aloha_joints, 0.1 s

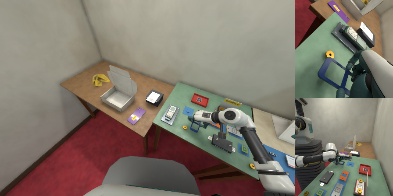R joints 3 46 96 -105 72 116, 408 -281 36, 11 -6 -99, 46 89 0, 26, tips 17 19 107, 17 76 107, 6 44 66, -10 40 59, -21 40 53. Torso joints 379. Base. Camera 78 2 629, 66 7 -75, 10 -100 -1
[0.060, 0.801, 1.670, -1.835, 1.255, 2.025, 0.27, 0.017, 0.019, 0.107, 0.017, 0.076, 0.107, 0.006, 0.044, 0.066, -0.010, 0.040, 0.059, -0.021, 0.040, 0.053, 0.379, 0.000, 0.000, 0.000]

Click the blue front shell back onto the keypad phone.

[0.156, 0.695, 1.700, -1.951, 1.362, 2.099, 0.12, 0.017, 0.036, 0.102, 0.019, 0.061, 0.102, 0.006, 0.044, 0.063, -0.010, 0.041, 0.057, -0.021, 0.041, 0.052, 0.379, 0.000, 0.000, 0.000]
